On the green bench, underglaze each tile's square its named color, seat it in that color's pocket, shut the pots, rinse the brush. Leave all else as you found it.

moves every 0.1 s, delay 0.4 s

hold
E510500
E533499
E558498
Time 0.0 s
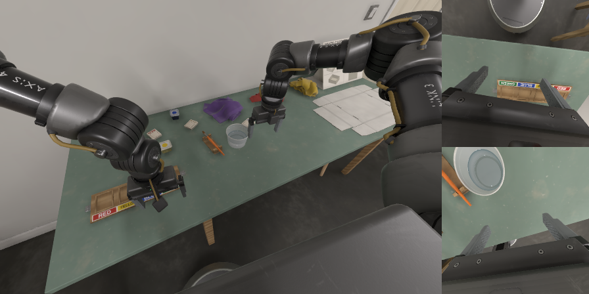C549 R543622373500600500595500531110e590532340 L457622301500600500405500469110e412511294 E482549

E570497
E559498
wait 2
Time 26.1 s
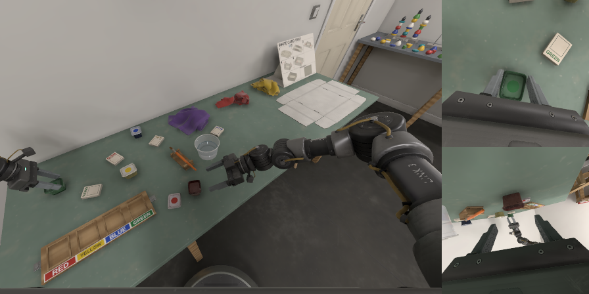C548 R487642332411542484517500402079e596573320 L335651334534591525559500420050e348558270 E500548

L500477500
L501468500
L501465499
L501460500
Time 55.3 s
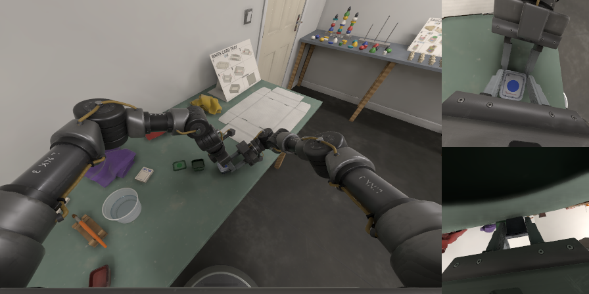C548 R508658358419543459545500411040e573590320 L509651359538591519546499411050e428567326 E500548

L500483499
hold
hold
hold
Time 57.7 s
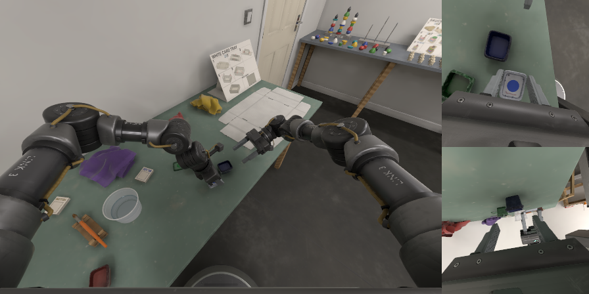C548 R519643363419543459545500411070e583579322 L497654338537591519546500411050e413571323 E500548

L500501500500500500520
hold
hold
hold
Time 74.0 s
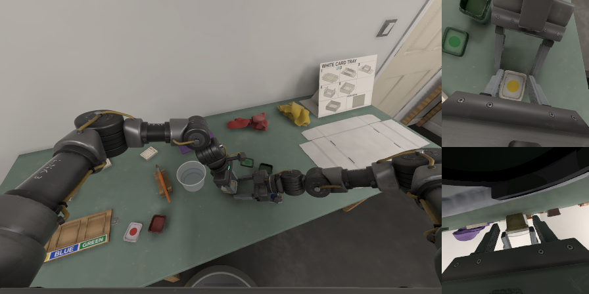C548 R513657331410542512486500401070e619586303 L514651331542591494486500401050e426574324 E500548

R500499500500501500460
R500500500500501500460
R500499500500500500490
R500499500500500500490
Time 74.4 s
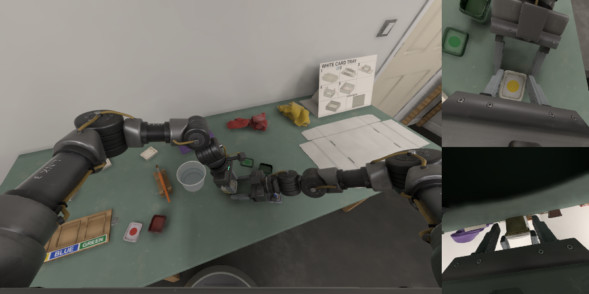C548 R512657331410542512486500401053e619586303 L514651331542591494486500401050e426574324 E500548

R500499500500500500490
hold
hold
hold
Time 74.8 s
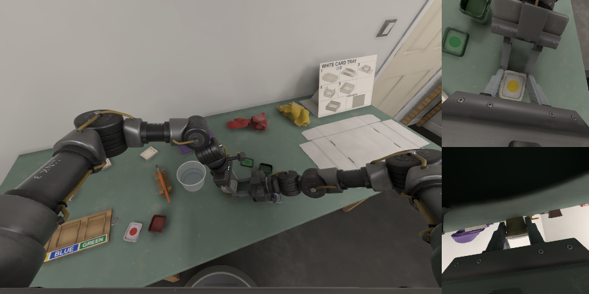C548 R512658331410543513486500401040e619586303 L514651331542590494486500401050e426574324 E500548

hold
L500476499
L500456500
L502458500
L500482499
hold
L500499501
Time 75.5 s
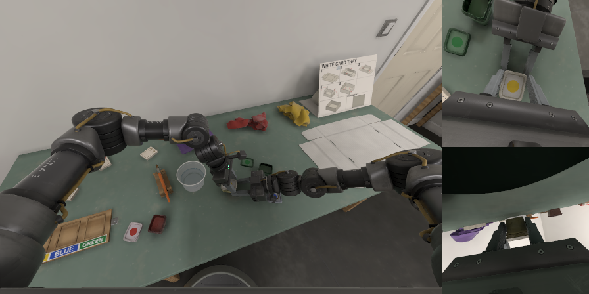C548 R512657331410542513486500401040e619586303 L514643331542590494486500401050e425569325 E500548

hold
hold
hold
R500500500500500500530
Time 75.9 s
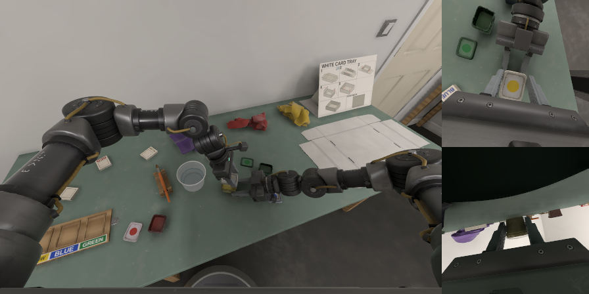C548 R512657331410543513486500401040e619586303 L514638331542591494486500401050e425566326 E500548

hold
hold
hold
hold
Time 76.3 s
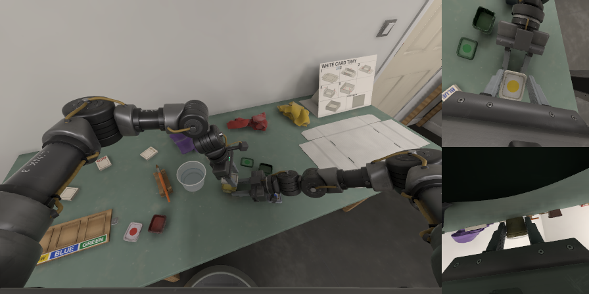C548 R512657331410543513486500401040e619586303 L514638331542591494486500401050e425566326 E500548

hold
R505497499 L500498507
R515491497 L502493520
R522483497 L503497535
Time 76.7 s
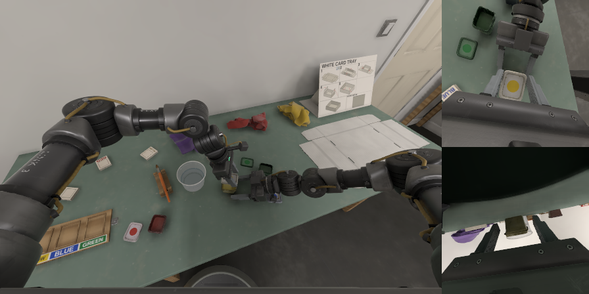C548 R512657331410542513486500401070e619586303 L514638331542591494486500401050e425566326 E500548

R524476497 L505509547
R521473497 L504525549
R516472498 L503538543
R510478498 L502542530
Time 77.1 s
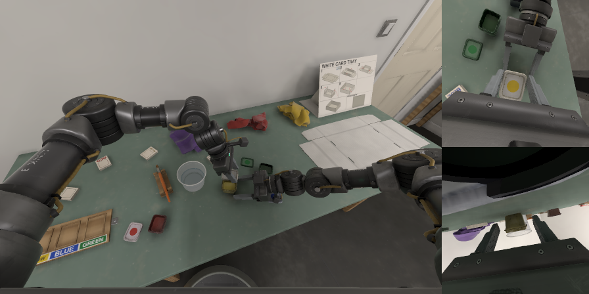C548 R517654330410543513486500401070e624583301 L514637338542590494486500401050e427564326 E500548

R504489499 L501538516
R501497499 L500530506
L500521501
L499513499
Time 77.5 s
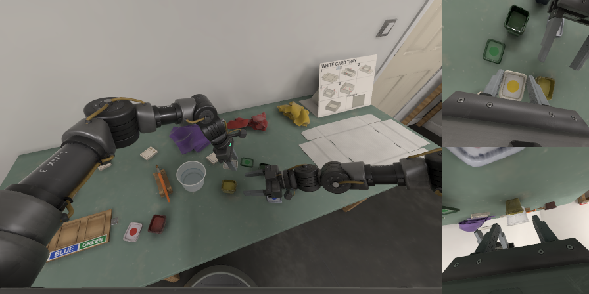C548 R524644329410543513486500401070e631575297 L516649355542590493486499401050e438569326 E500548

hold
L500501500500500500520
L500500500
hold
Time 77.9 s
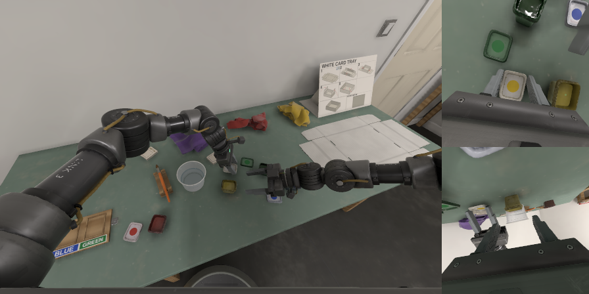C548 R524643329410543513486500401070e632575297 L516659357542591494486500401050e441574325 E500548

hold
hold
hold
hold
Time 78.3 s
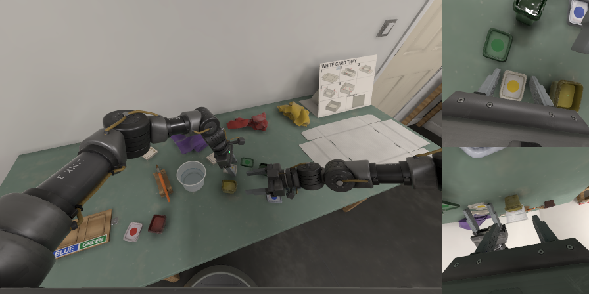C548 R524643329410542513486500401070e632575297 L516659357542591494486500401070e441575325 E500548

hold
R500487500500500500460e502490501 L499489500
R500474500500500500460e505482500 L498478500
R500466500500500500460e508477498 L498468501
R500469499500500500460 L498464500
R500480500500500500473 L499459500
L499456500
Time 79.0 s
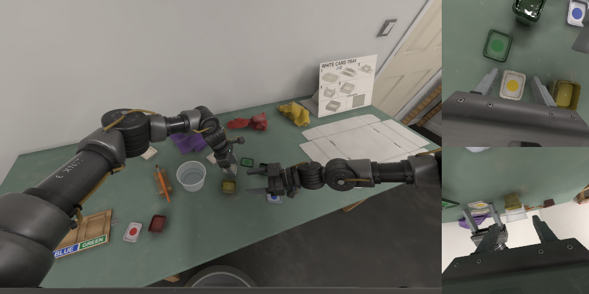C548 R524638329410542513486500401068e633571297 L515655357542590494486500401070e439572325 E500548

R500499500 L500460500
L501469500
L500482499
hold
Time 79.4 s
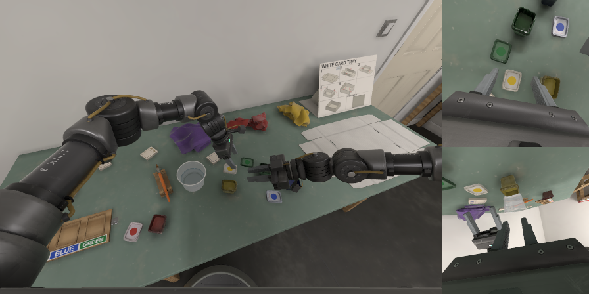C548 R524630329410543513486500401026e635566296 L515639357542591494486500401070e436562327 E500548

hold
hold
hold
L500500500 B500500501
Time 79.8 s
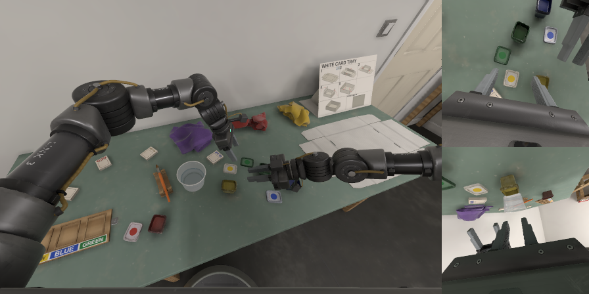C548 R524630329410543513486500401026e635566296 L515631357542591494486500401070e435557327 E500548

B500500509
B500500523
R498500500 L498500501 B500500540
L496500501 B500500554
B500500564
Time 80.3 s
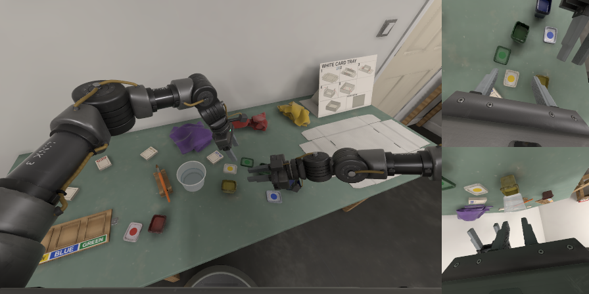C548 R524630329410542513486500401026e634566297 L515631357542591494486500401070e434557327 E500548

R498500500 B500500568
B500500568
B500500562
B500500555
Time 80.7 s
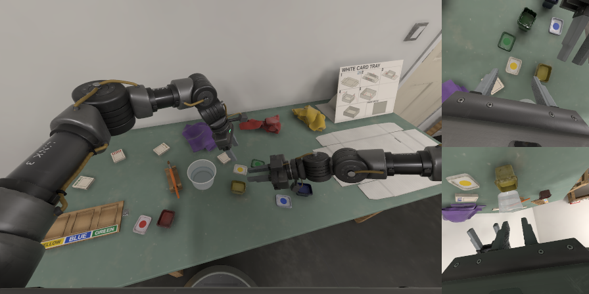C548 R524630329410542513486500401026e632566299 L514631357542591494486500401070e432557325 E500548

B500500542
B500500526
L502500499 B500500510
R503499499
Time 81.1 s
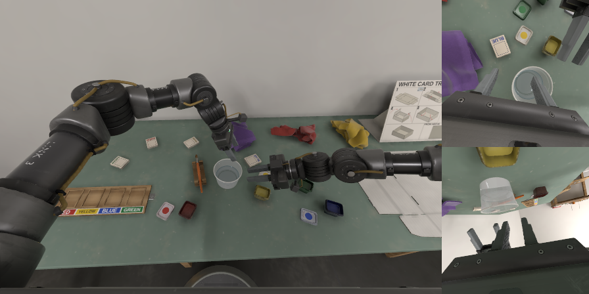C548 R524630329410543513486500401026e633566299 L515631357542590494486500401070e433557326 E500548

hold
R501500500
hold
hold
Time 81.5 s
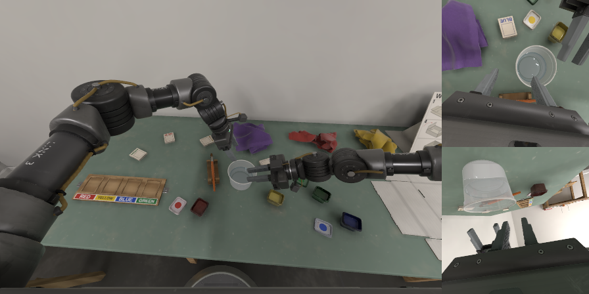C548 R524630329410543513486500401026e635566296 L515631357542590494486500401070e435557327 E500548

hold
L501499500
hold
hold
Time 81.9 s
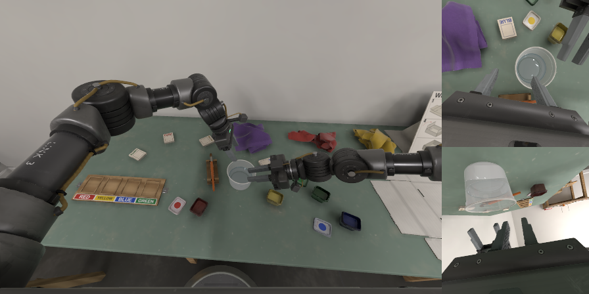C548 R524630329410543513486500401026e635566296 L515631357542590494486500401070e435557327 E500548

hold
R488497507499511498500 L486500497500495499500
R476494515498523495500 L471499493500490498500
R466493519497531493500 L453499490500485497500
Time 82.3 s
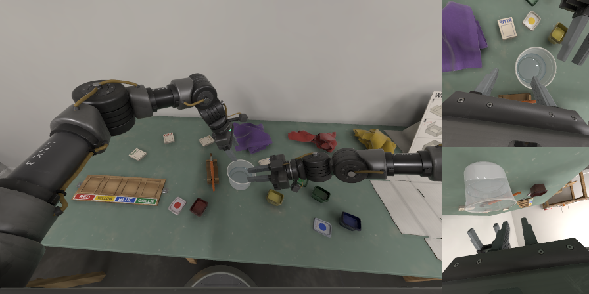C548 R524630329410542513486500401026e635566296 L515631357542591494486500401070e435557327 E500548

R463495520497534493500e461509534 L443499489500483497500
R464500520496536493500e444507543 L438500487500481497500
R469504519496535494500 L442499488500481497500
R477505515497527495500 L455499490500485497500
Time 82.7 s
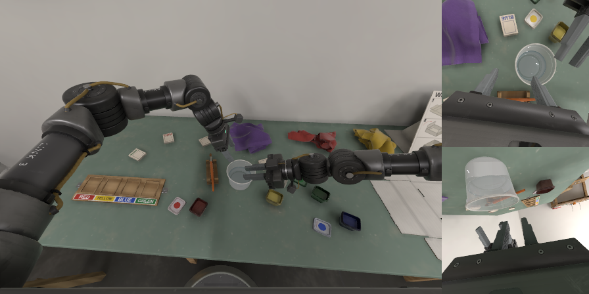C548 R518628333416546529467499406026e629568301 L507630355544590498495500400070e420559326 E500548

R484506510498520496500e445494528 L468499493500489498500
R488507507498515497500e449493521 L476499494500492499500
R489507506498514497500e440492520 L478500495500493499500
R489506508499514497500e428487519 L477500495500493499500
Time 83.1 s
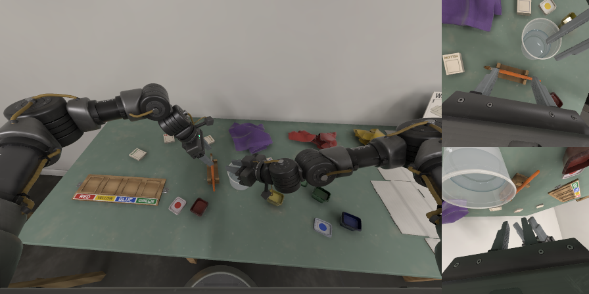C548 R505629341442556560427499431026e606569317 L484630350547588511521500402070e394563317 E500548

R487508508498515496500e417490515 L473500495501492499500
R486511509498516495500e411493507 L471499494501491498500
R486512508498516494500e408480500 L471499494501491498500
R488512508498517493500e411470494 L471500493500491499500
